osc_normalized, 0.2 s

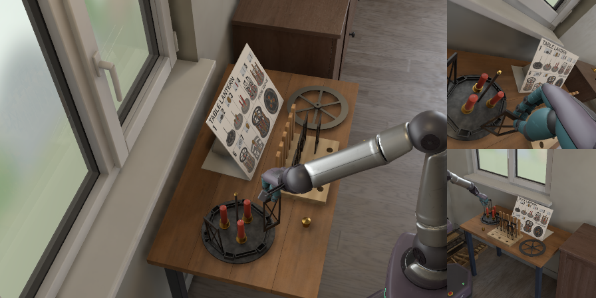R 523 -112 225, 0 0 -100, 72 -70 0, 0, tips 15 39 124, 24 53 126, 6 54 125, -10 42 56, -22 41 51. Base. Camera 315 852 1631, 22 -60 -77, -96 -28 -5

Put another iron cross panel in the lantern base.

[0.177, 0.265, -0.018, 0.002, -0.003, -0.189, 1.00, 0.000, 0.000, 0.000, 0.000, 0.000, 0.000, 0.000, 0.000, 0.000, 0.000, 0.000, 0.000, 0.000, 0.000, 0.000, 0.000, 0.000, 0.000]
